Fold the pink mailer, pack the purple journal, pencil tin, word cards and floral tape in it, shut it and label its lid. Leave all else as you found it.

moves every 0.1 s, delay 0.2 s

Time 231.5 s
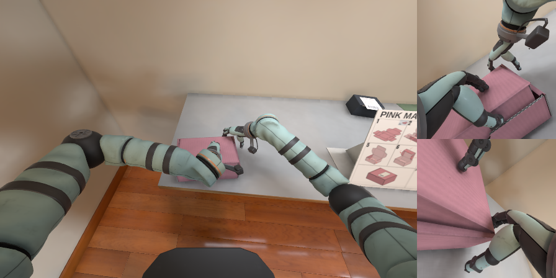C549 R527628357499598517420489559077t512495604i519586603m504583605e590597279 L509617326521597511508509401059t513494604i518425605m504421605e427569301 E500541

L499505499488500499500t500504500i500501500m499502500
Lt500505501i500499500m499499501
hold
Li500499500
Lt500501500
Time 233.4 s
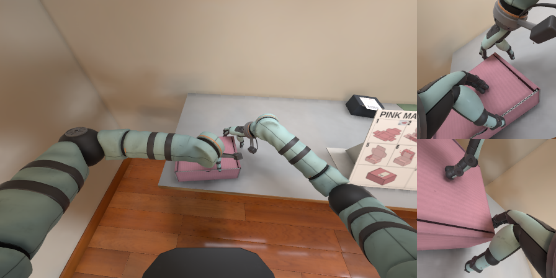C549 R527628358499598517420489559076t512495604i518584605m504583605e590597280 L509619325522597491508489401060t513497605i518424605m504425605e427568302 E500541

R508488505 L498489496m498497502
R514479507 L495477495t500497500i500504500m499503501
R519469504 L487474498502500499500t500491500i500510500m501511500
R521464497500499500500t500505501i500497500m500497500 L476479502504500498500t500488500i500513500m501511499
R520465487499497499500t500511501i500491500m500491500 L464484507505500498500t500489500i500507500m501511499
R520468479499495499500t500513500i500489500m500488500 L455490511507500498500t500497500i500505500m500506499
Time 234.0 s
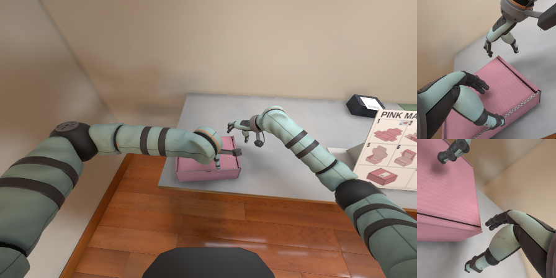C549 R534618359499598517420489559076t512495604i518584605m504583605e596590280 L505611324523597492508490401050t513492605i518430605m503429606e420563301 E500541

R519472471498492499500t500511500i500489500m500488500 L452493512508500497500t500497500i500503500m500504500
R519475466497490499500t500510500i500489500m500488500 L451494512507500497500t500500499i500501500m500501500
R520475464497490499500t500511500i500489500m500488500 L451494512507499498500t500492499i500505500m500503500
R520476464497490498500t500507500m500496500 L452494511508498498500t500499500i500501500m500501500
R520476464497490498500i500498499m500499499 L452495511508498498500t501492499i500506499m500503499e465491469
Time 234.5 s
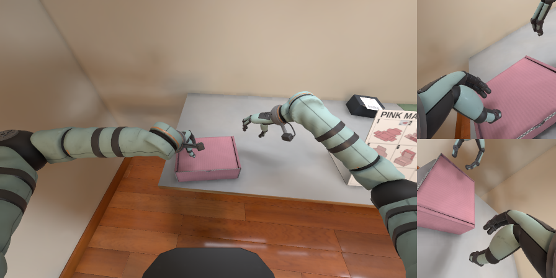C549 R545603346499599515413492548044t512511605i517568606m504567605e611581273 L480607331528596505508502400035t513485604i518438605m503437605e395561288 E500541

R518478467497491499500t500500499i500497500m500497500 L452496511508497498500t500502500i500499500m500499500e467489468
R510487480497495499500t500504500i500496500 L452496511508497498500i500498500m500499500
R503496493498498500500t500503500i500498500m500499500 L452496510508497498500
Rt501508499i500495499m500498499 L451497511508496498500
R500499500t500499500i500499500m500499500 L451498510509495498500
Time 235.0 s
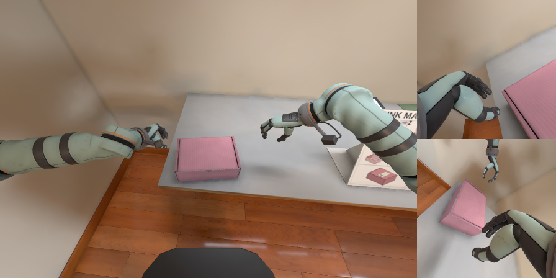C549 R554593331500599511407496536030t513517604i517560605m504560605e620573267 L454604338531593520513517402031t513482604i518439605m503438605e377555270 E500541

Rt500503500i500497500m500498500 L452497509509495498500
Rt500499500i500501500 L452497508509495499500
Ri500501500 L452498508509494499500e492492479
Rt500499500 L452499508509493499500
L452498508509493499500
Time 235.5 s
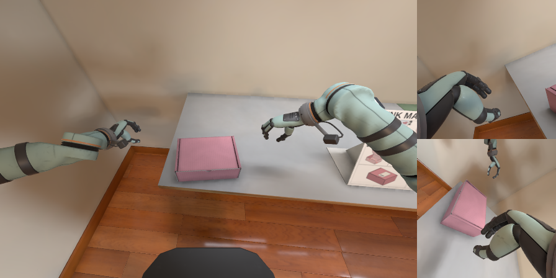C549 R554593331499599510407495536025t513521604i517558605m504559605e620573267 L427604345531587538522532408033t513483604i518438605m503438605e369550254 E500541

L452498508509493499500
L453498507509492500500
L453498507509491501500
L452498506510490501500e498509491
L452498506510490501500
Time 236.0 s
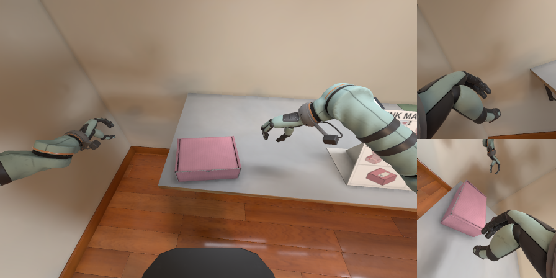C549 R554593332499599510407495536026t513520604i517559605m504559605e620573267 L401603350526579555535546418033t513483604i518438605m503438605e366551245 E500541

L453498506510489501500
L454497505510488502500e500528489
L453496505510488503500e503540490
L456497503509488502500e504535492
L475498500506492501500e504522497
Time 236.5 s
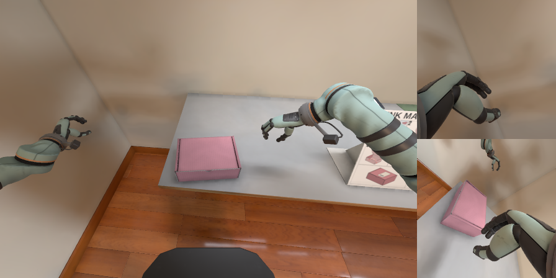C549 R554593332499599510407495536026t513520604i517559605m504559605e620573267 L374602354512568572548560436033t513483604i518438605m503438605e366563239 E500541

L494498500
hold
hold
hold
hold
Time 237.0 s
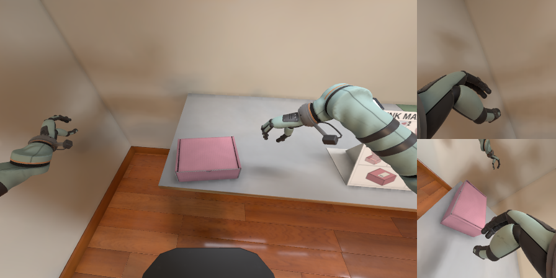C549 R554594332499599510407495536026t513520604i517559605m504559605e620573267 L364602356504563578552565445033t513483604i518438605m503438605e367568238 E500541

R501498499 L501498499
R502498499e499504501 L502498499
hold
hold
hold
hold
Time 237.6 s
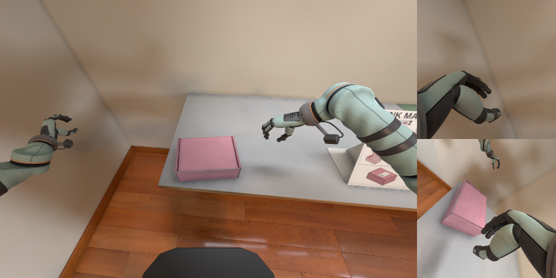C549 R554593331499599510407495536026t513520604i517559605m504559605e620573267 L365601355504563578552565445033t513483604i518438605m503438605e367568238 E500541

B501499497
B503496488
B507491476
R503500500500500500500 B510487464
L504497501 B513483454
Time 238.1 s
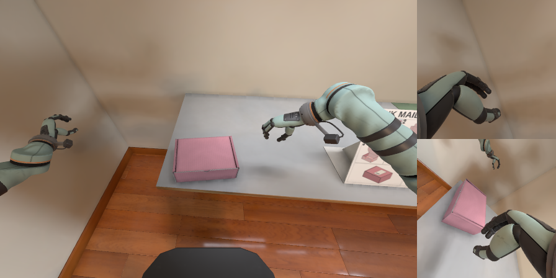C549 R555593332499599511407496536026t513520604i517559605m504559605e621574268 L365602356505563578553565445033t513483604i518438605m503438605e368568239 E500541

B515479444
B517476436
B518474431
B519473427
B520472424
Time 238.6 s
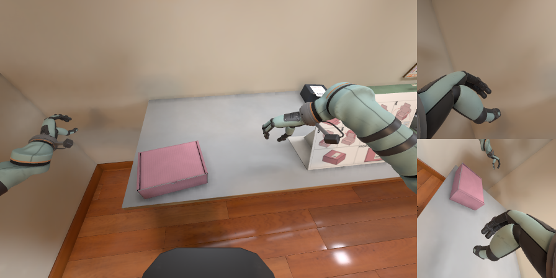C549 R554593331499599510407496536026t513520604i517559605m504559605e620573267 L365602355504563578552565445033t513483604i518438605m503438605e367568238 E500541

B520472424
B520472425
B519473430
B517476436
B515479443
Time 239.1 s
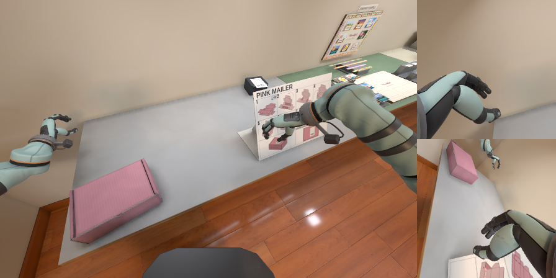C549 R554593331499599510407496536026t513520604i517559605m504559605e620573266 L365602355504563578552565445033t513483604i518438605m503438605e367567238 E500541

B513482451
B510486462
B507491473
B504495485
B502498493
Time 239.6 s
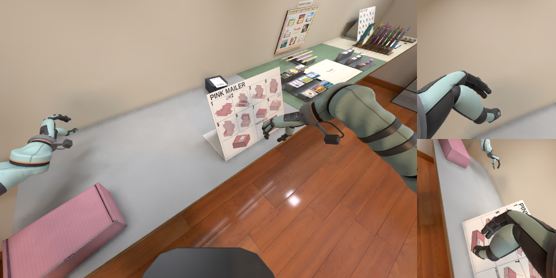C549 R554593331499599510407495536026t513520604i517559605m504559605e619573266 L364601355504563578552565445033t513483604i518438605m503438605e366567238 E500541

B504499491
B509499480
B515498468
B519496457
B523495447
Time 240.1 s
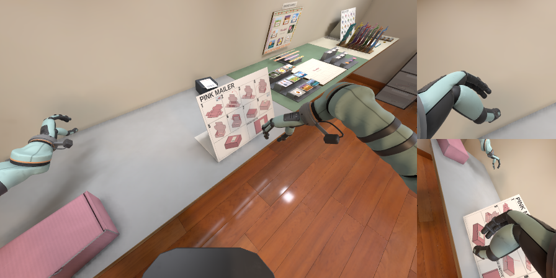C549 R554593332500599511407496536026t513520604i517559605m504559605e621574269 L365601356504563578552565445033t513483604i518438605m503438605e368568240 E500541

B527494439
B530494432
B531493428
B532492425
B533492423
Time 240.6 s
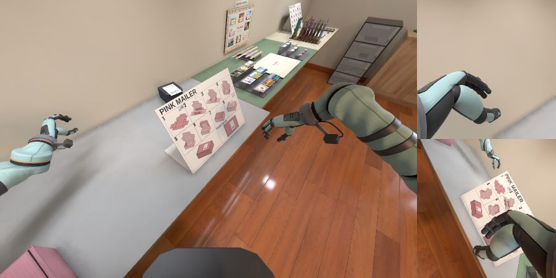C549 R554593332499599510407496536026t513520604i517559605m504559605e620573267 L365602355504563578552565445033t513483604i518438605m503438605e367568239 E500541

B533493424
B532493427
B530493432
B527494438
B523495447
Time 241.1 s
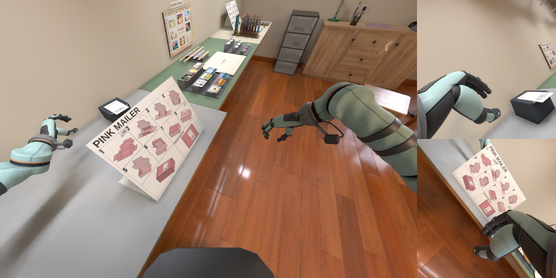C549 R554593331499599510407496536026t513520604i517559605m504559605e620573266 L365602355504563578552565445033t513483604i518438605m503438605e367567238 E500541

B519496456
B514497466
B510498477
B505499489
hold
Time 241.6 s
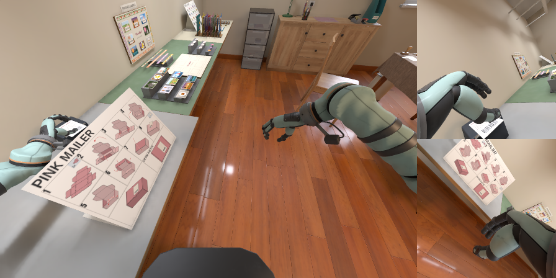C549 R554593331499599510407496536026t513520604i517559605m504559605e620573266 L364601355504563578552565445033t513483604i518438605m503438605e367567237 E500541

hold
hold
hold
hold
E505499
